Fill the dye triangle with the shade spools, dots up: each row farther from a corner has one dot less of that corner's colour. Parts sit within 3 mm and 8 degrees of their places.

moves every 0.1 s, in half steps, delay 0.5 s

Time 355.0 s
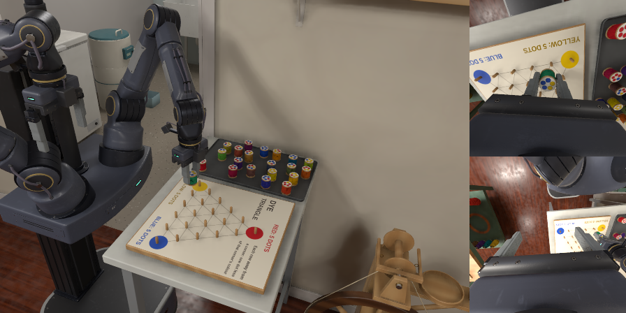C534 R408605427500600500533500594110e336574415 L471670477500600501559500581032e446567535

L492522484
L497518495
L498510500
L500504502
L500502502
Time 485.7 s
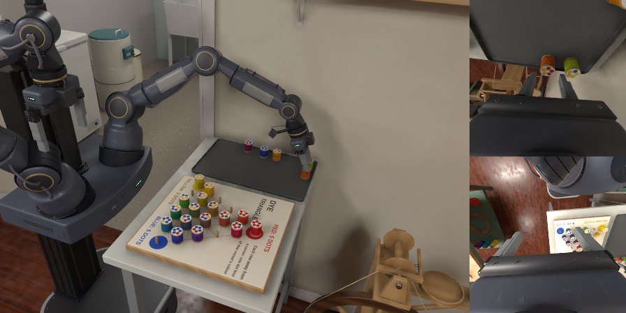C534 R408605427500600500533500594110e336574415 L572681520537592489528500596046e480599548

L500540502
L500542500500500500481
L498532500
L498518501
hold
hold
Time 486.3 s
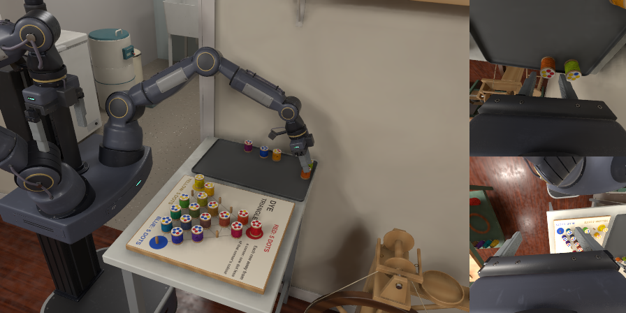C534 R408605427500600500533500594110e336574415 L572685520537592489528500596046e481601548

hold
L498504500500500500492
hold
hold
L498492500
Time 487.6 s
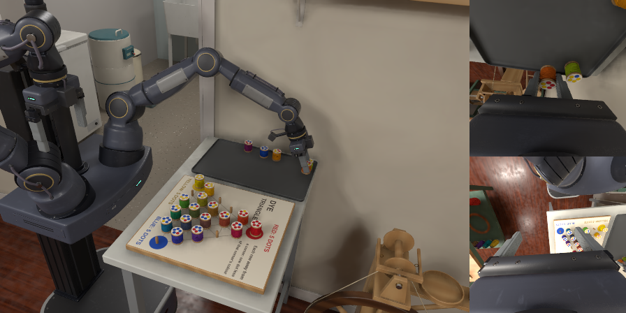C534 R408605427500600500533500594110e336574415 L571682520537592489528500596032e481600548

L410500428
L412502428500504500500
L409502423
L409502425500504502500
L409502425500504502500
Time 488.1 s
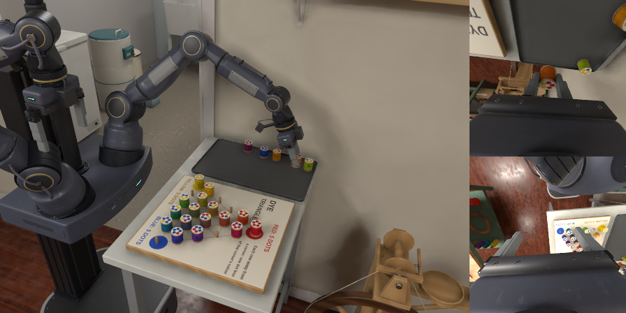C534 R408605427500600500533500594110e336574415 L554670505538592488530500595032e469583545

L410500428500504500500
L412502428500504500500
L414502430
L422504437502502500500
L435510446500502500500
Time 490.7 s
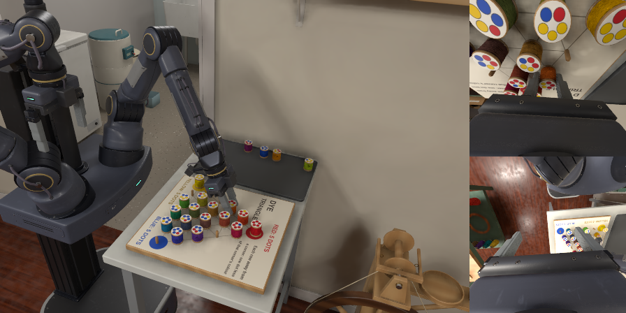C534 R408605427500600500533500594110e336574415 L505685463537592486537500593040e450575514

hold
L498488501
L500474502e500490525
L503454505e500484537
L513446513500498500500e497482540
L532454532
L552474551500496500500
L570490570
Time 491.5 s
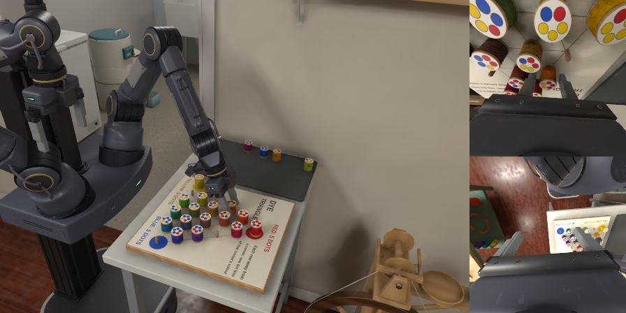C534 R408605427500600500533500594110e336574415 L505684463537592486537500593046e450574516

L578498578500496500500
L581502583500494500500
L582500581500492500500
L583502583500492500500
L582502581500494500500
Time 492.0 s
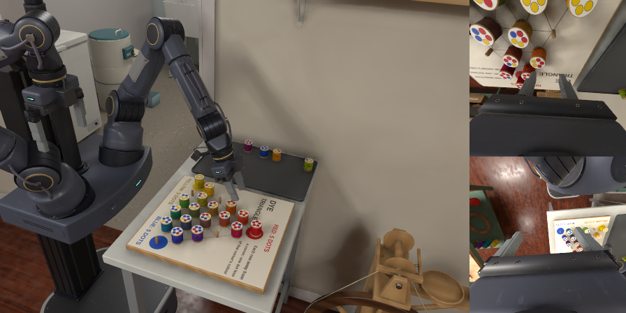C534 R408605427500600500533500594110e336574415 L513673471537592487535500594046e453572528

L582502581500494500500
L581500583500494500500
L582502581500494500500
L580502580500492498500
L580502580500492498500
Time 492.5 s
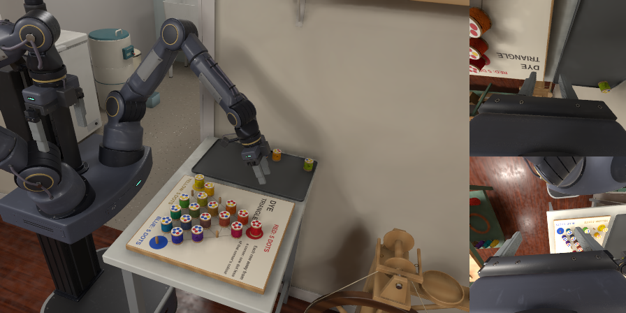C534 R408605427500600500533500594110e336574415 L535673492537592489529500596046e462577539

L580502580
L573506573500496500500
L565510565500496500500
L550520549499496498500
L538526538
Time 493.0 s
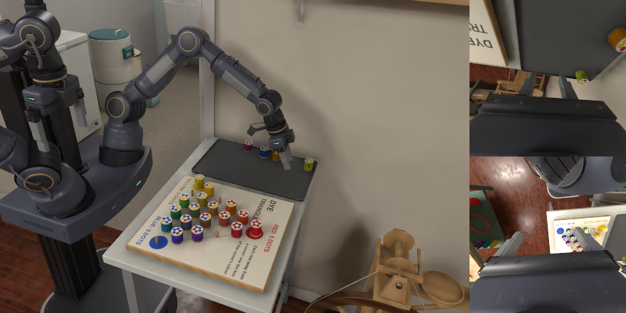C534 R408605427500600500533500594110e336574415 L557673514538592491524500597046e471586548

L522528522
L512526511
L503518505
L500510502
hold
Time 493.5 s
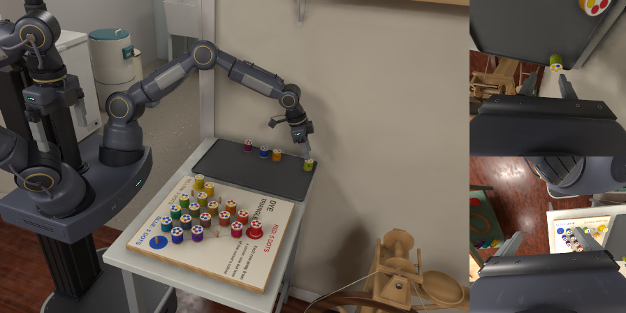C534 R408605427500600500533500594110e336574415 L573675530538592492520500598046e478596552

hold
hold
hold
L500514502
L500530502
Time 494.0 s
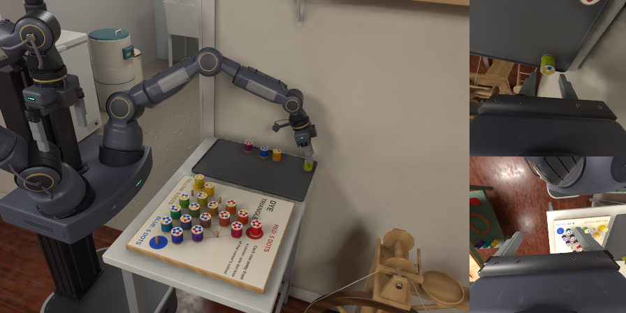C534 R408605427500600500533500594110e336574415 L576681533539592492520500598046e481601553

L498542500
L498540500500500500481
L498530500
L498518501
hold
L500502502
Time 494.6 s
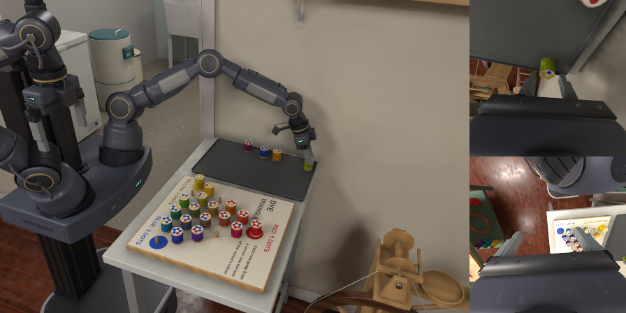C534 R408605427500600500533500594110e336574415 L576685533538592492520500598046e482602553

hold
L500502500500500500492
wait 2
L500490502
L498474501
L497444497
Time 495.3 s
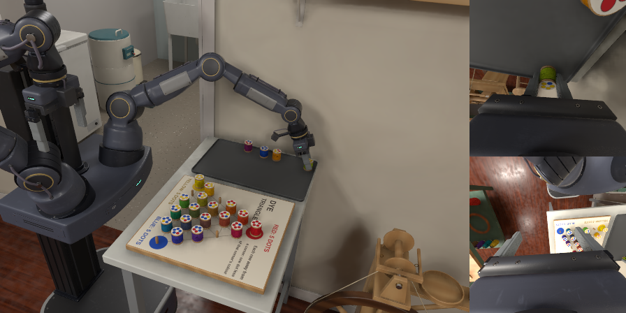C534 R408605427500600500533500594110e336574415 L576690533538592492520500598032e483605553

L491424494
L472420487
L450436478502502500500
L424460464500504500500
L404482453500504502500
L396498451500504502500
L396502451500506500500e447446500
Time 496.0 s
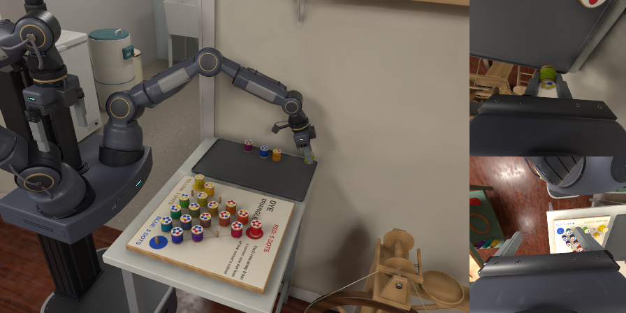C534 R408605427500600500533500594110e336574415 L575677532539592492520500598032e479597553

L393502450500506500500
L393500448500506502500
L395502449500506502500
L395502449500506500500
L393502450500506500500
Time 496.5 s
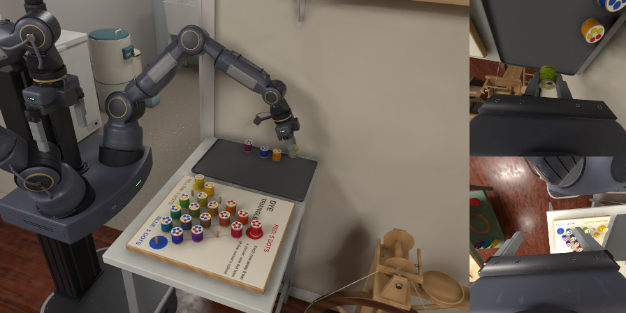C534 R408605427500600500533500594110e337574415 L553670522538592491523500597032e464579552

L396502451500506502500
L395502449500506502500
L395502449500506500500
L395502451502506500500
L396502451
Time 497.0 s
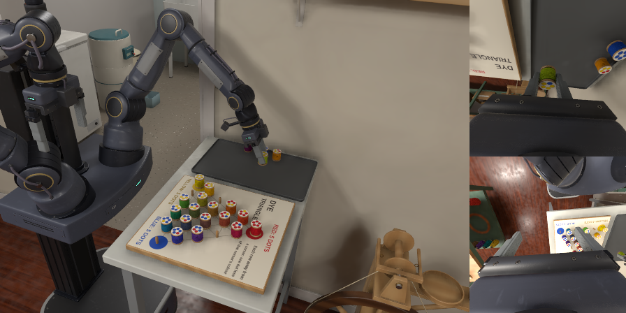C534 R408605427500600500533500594110e337574415 L528670509538592489528500596032e453570550

L396502451500504502500
L398504451
L411510459500504500500
L430518465500504500500
L452522476
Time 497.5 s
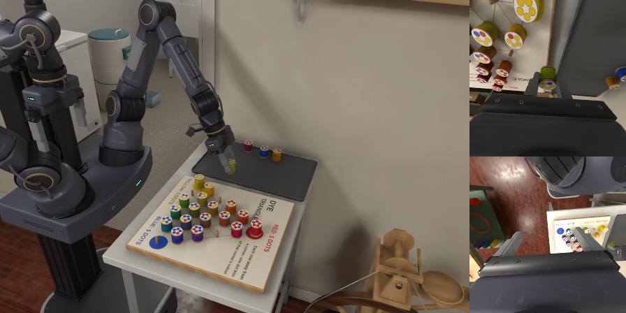C534 R408605427500600500533500594110e336574415 L498670494537592487533499594032e438562544

L472526487
L491520496
L498512500
hold
hold
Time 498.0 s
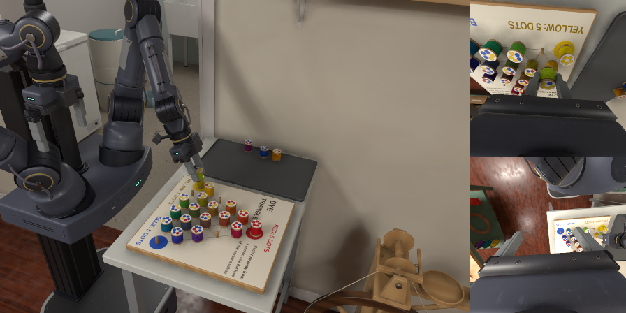C534 R408605427500600500533500594110e336574415 L476672484537592486536499593032e431560539

hold
L500516500
L500532500
L498542500
L498542501e508512457
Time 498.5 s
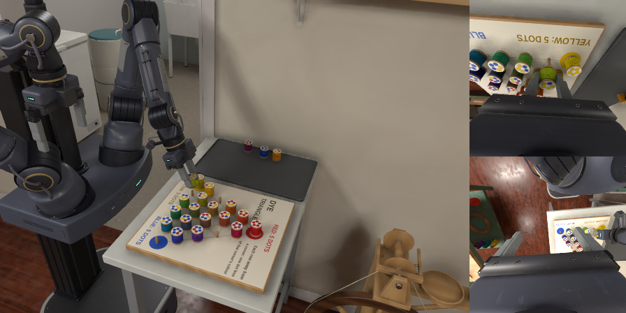C534 R408605427500600500533500594110e336574415 L473675482537592486536500593032e431561535

L498534501e506510466
L498522500500500502514e502506476
L498512500e497502485
Le499502494
L498504500
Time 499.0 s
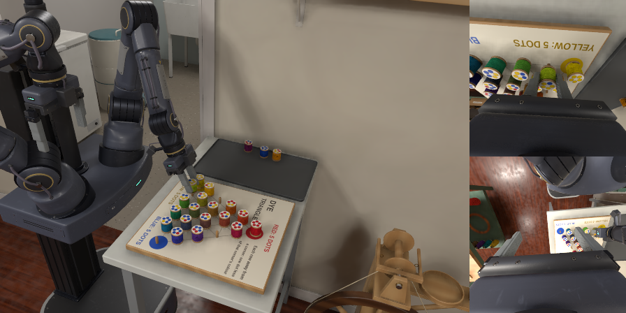C534 R408605427500600500533500594110e336574415 L473683482537592486536499593032e432562526

hold
hold
hold
hold
L500488502
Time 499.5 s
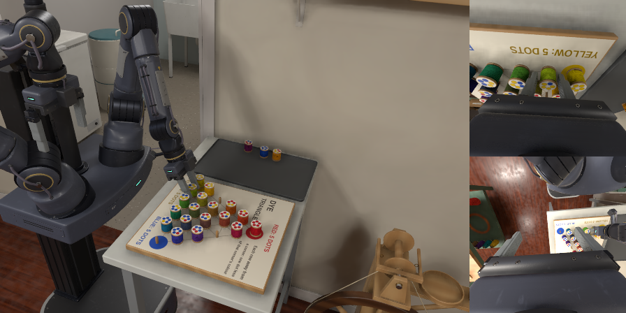C534 R408605427500600500533500594110e336574415 L473686482536592486536500593046e432564522

L501474502
L504456507500498500500
L509446514500494500500
L522456538500484500500
L538472564500476500500
L550490586500468500500
L554498593500464500500
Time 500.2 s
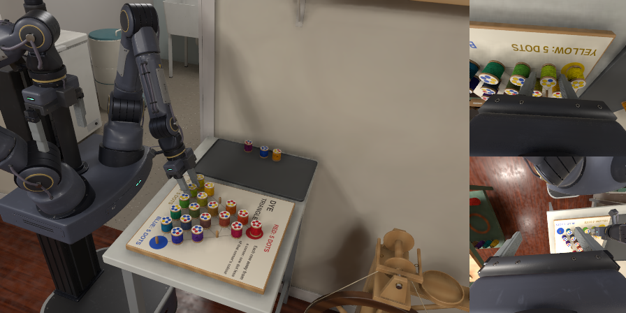C534 R408605427500600500533500594110e336574415 L473682482536592486536500593046e432562530

L552502592500462500500
L553502590500460498500
L548502583500460498500
L549500581500460500500
L547500581500460500500
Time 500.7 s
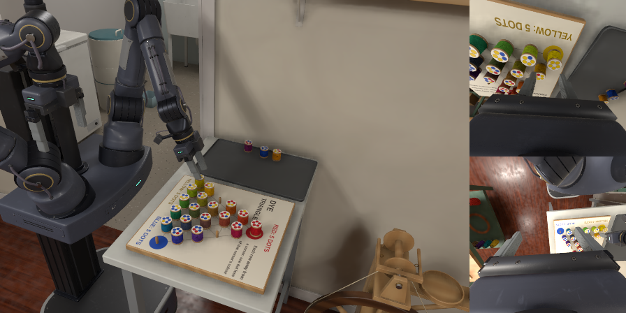C534 R408605427500600500533500594110e336574415 L480673494538592492520500598046e431560543

L545502580502460500500
L547502581502460500500
L548502583500460500500
L548502585500460498500
L551502588500460498500
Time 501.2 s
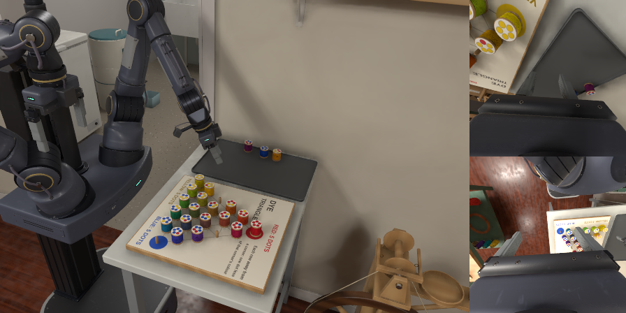C534 R408605427500600500533500594110e336574415 L495673520538592507481501598046e433561549

L553504590500462500500
L552508592500464500500
L545518578500470500500
L535528562502478500500
L520532538502488499500
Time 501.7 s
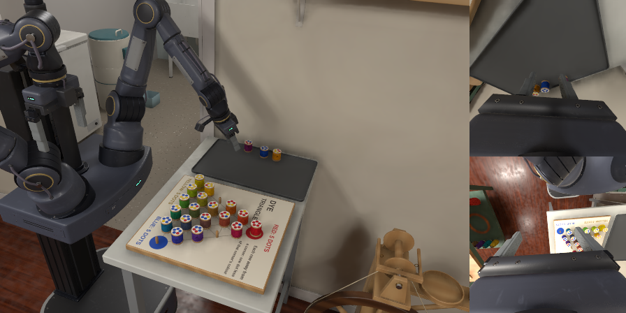C534 R408605427500600500533500594110e336574415 L506673539534592519450500586046e437562549

L510530519500494498500
L504520507
L501510502
hold
L498502500
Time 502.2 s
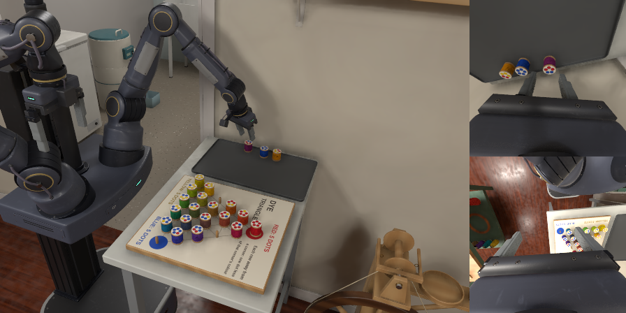C534 R408605427500600500533500594110e336574415 L518677561526592528427500568046e448567549

hold
hold
L500516500
L500530500
L498540501
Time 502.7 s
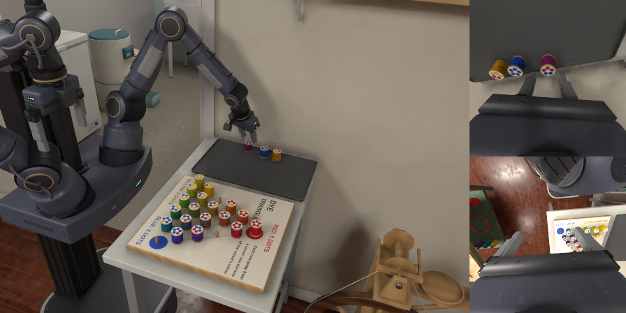C534 R408605427500600500533500594110e336574415 L520681563526592529425500566046e452569547

L498540501500500500481
L498532500
L500520500
L500508500
hold
hold
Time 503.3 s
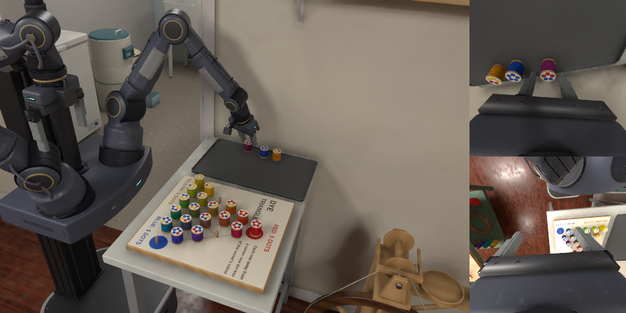C534 R408605427500600500533500594110e336574415 L520687563526592529425500566046e456573545

L498506500500500500492
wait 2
L500492500
L498476500
L499446498500502500500
L498424491500504500500
L494420472500508500500
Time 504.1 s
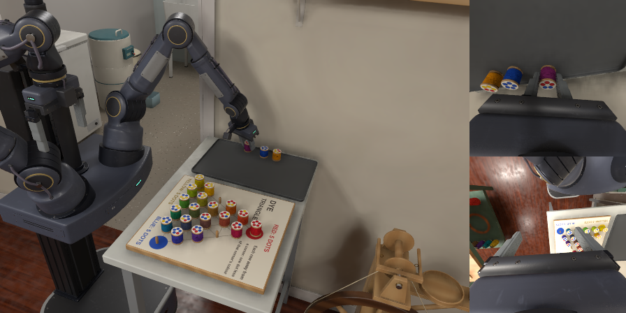C534 R408605427500600500533500594110e336574415 L520690563526592529425500566032e458574543

L490434446500514500500
L484462420500520500500
L479484398500524500500e479490491
L476498385500528500500e488494481
L477500386500528500500
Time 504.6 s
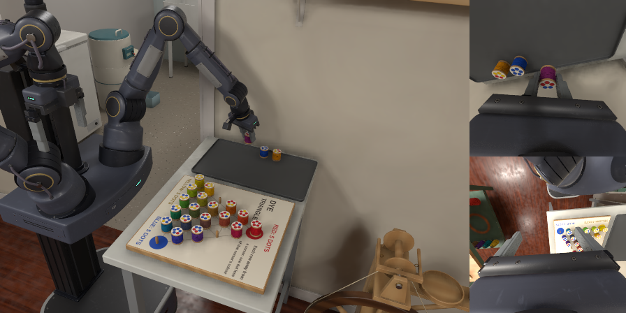C534 R408605427500600500533500594110e336574415 L520677562527592529426500568032e451569547

L476502385500530500500
L477502386500532500500
L478502384498534500500
L477502386498534500500
L476502385500534500500
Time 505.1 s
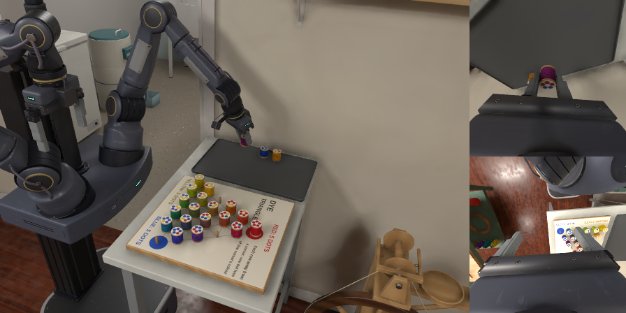C534 R408605427500600500533500594110e337574415 L515670534533592522444500583032e442564545

L476502385500534500500
L477502388500532502500
L478500384498534501500
L477502386498532500500
L477502388500532500500
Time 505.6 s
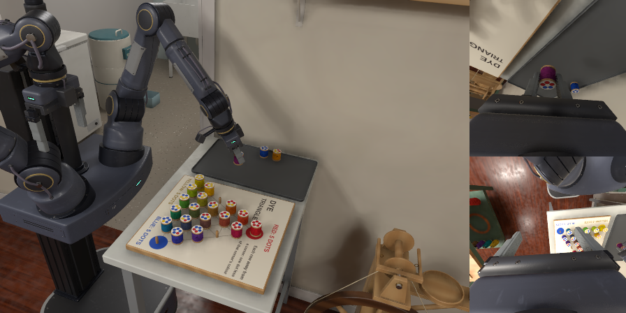C534 R408605427500600500533500594110e336574415 L509670504538592511471500596032e441565535

L476502385500532500500
L477500388498528500500
L475500387498526500500
L477502390500524500500
L480510403500520500500
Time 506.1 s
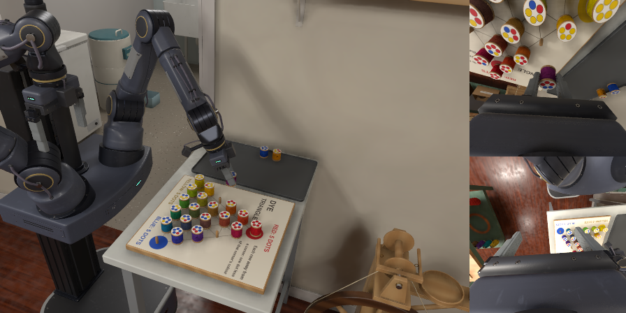C534 R408605427500600500533500594110e336574415 L503670476539592501498500600032e443567526

L483516422498516500500
L491522451
L494524472498504500500
L498518491
L498510500
